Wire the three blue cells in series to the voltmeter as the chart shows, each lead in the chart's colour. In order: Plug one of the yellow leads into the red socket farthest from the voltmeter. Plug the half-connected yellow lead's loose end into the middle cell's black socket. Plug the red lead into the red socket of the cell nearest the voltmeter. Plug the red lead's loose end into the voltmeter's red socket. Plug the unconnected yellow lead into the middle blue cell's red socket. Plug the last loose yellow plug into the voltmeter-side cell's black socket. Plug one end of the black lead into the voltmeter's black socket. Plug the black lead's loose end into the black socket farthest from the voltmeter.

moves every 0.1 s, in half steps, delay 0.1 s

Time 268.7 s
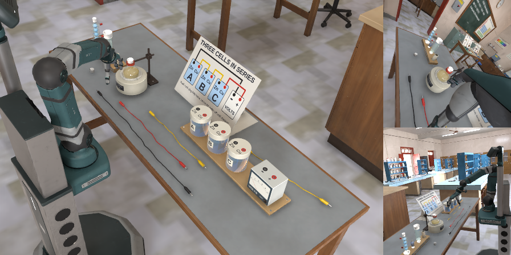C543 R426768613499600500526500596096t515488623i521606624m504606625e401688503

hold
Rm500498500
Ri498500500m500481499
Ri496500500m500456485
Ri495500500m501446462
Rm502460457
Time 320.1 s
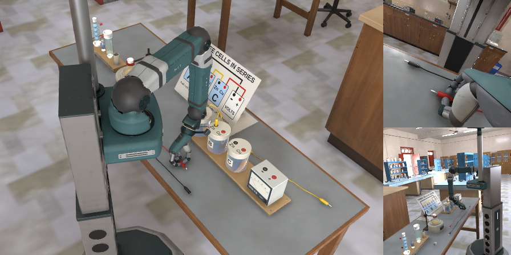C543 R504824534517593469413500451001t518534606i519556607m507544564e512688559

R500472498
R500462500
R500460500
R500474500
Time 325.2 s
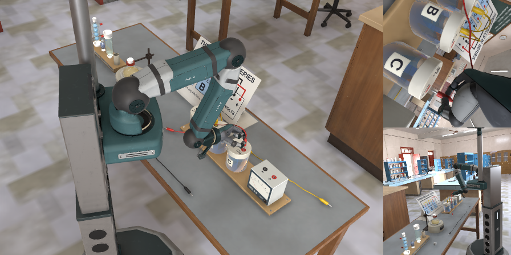C543 R567781531593531479524495597001t519535606i519556608m507545563e539678525

R500512498502502504500
R500514498
R500512500
hold
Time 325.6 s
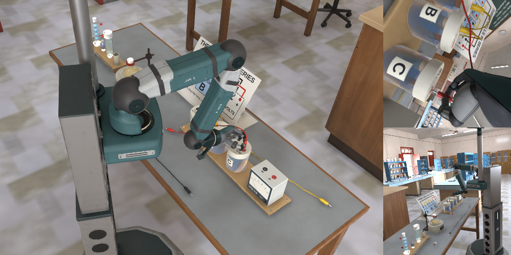C543 R567784530591535478526493596001t518535606i519556608m507545563e539679525

hold
Rt501508496i502492495
Rt501507497i502492496
Ri501493496
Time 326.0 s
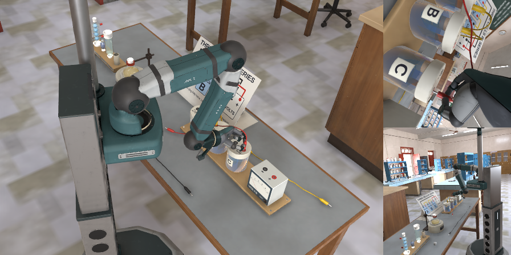C543 R567784530591535478526493596001t518535606i519556608m507545563e539680525

hold
hold
Rt501508496i502492496
Rt501507497i501493497
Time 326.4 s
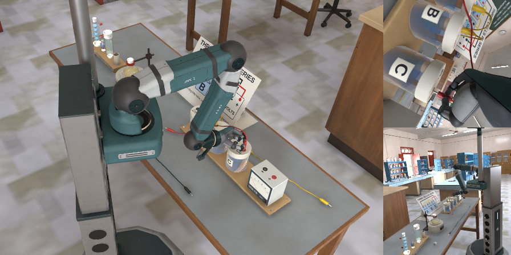C543 R567784530591535478526493596001t518535606i519556608m507545563e539680525

hold
hold
Ri502493496
Rt501508496i502492495
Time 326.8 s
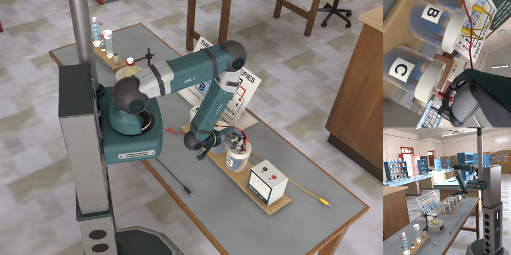C543 R567784530591535478526493596001t517535607i518556609m507545563e539680525

R500502500t501511495i502490494
R500506500i501489493
R500512500t502512494i502488493
R500520500t502514492i501486491
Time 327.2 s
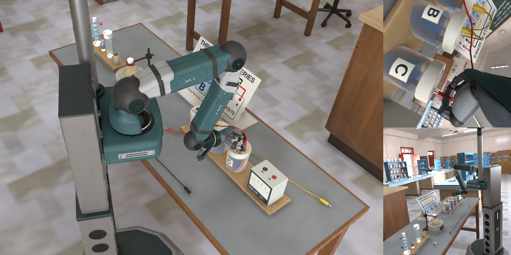C543 R567785530591535478526493596000t517535607i521556609m507545563e539680525

R500524498t503516491i501484489
R500524500t504518489i504483487
R500522500t505520488i504481486
Rt506522486i505479484
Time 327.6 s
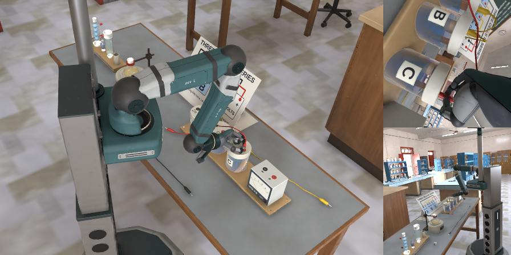C543 R567788530591535478526493596000t515536606i519555609m507545563e540685525

hold
hold
Rt507521487
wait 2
R502506500t503511494i502488493
R502504500t501500500i500499500
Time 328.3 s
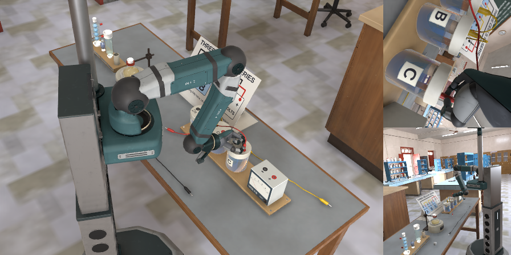C543 R567789530591535478526493596000t514536606i519556609m507545563e540685525

R500502500t500498500i499502500
R494498500t500496500i497504499
R486492499500498500500t500490500i498511498m500499503
R474490498t502491502i498510498m500499507
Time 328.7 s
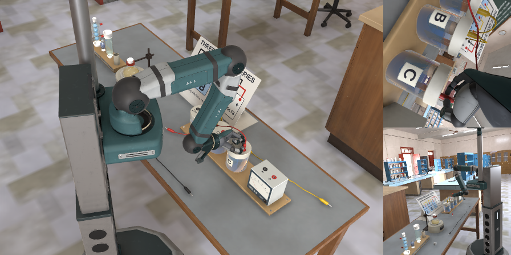C543 R566788530591535479525493596004t514533606i519559609m507545563e540685525

R454488499504496504500t503497501i498506499m500498507
R438488507509494509500i499501500m499500506
R432494525518494523500i500499500m499500505
R429504547525494538500t501501500
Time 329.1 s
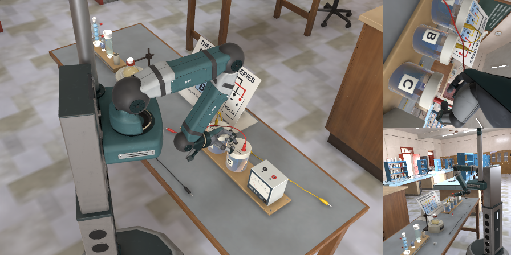C543 R555786531589542484523490597013t516527607i517567608m506543571e538684528

R428506561523492544500m500500502
R429502569519490545500
R431498575511488545500
R432492579501486542500
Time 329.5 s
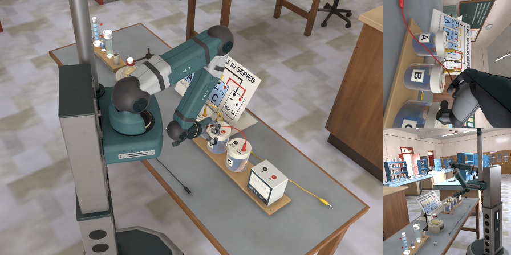C543 R539788545571570497521482596012t517528607i517566608m506543574e529675539

R430490579495484538500
R430488581491482537500
R432486583487482535500
R432486585484484533500
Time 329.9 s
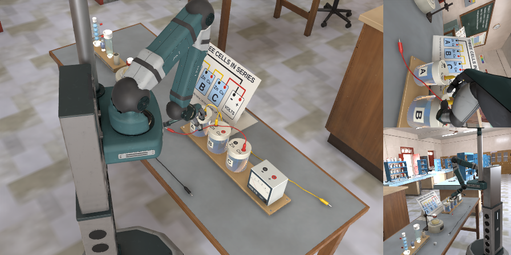C543 R523787561549587500513492599012t517528607i517566608m506543574e512657548

R430492585486488531500
R428500584486494531500
R431514573490504531500
R438526561496512530500
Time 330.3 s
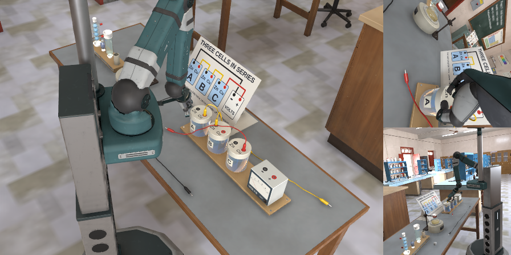C543 R508786578528596493508505600012t517528607i517566608m506543574e495645550

R449542542504522528500
R460554523510530525500
R471560508516532523500
R478562498520534521500
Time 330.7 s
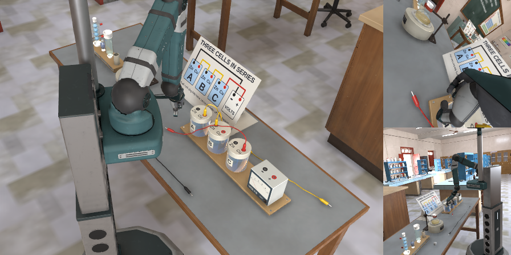C543 R497796585507600493525505597012t517528607i517566608m506543574e490652558

R483562493522534520500
R485560491519532519500
R489548491515524515500
R491534493513518511500
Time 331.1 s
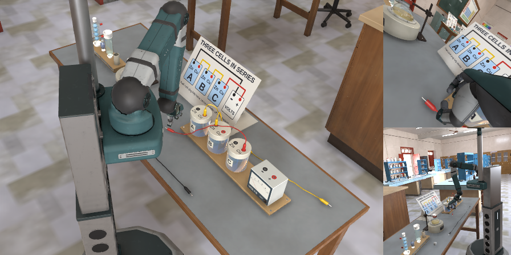C543 R493810584492599507547497588012t517528607i517566608m506543574e492669565

R496518496
R500506498502502502500
hold
hold
R500500500500500500500
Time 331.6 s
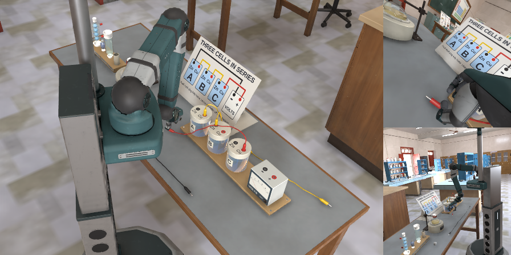C543 R492813584489599512553496585012t517528607i517566608m506543574e493676567

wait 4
R500516500
R498534502
R498542502
R498540502t501504500i501495500
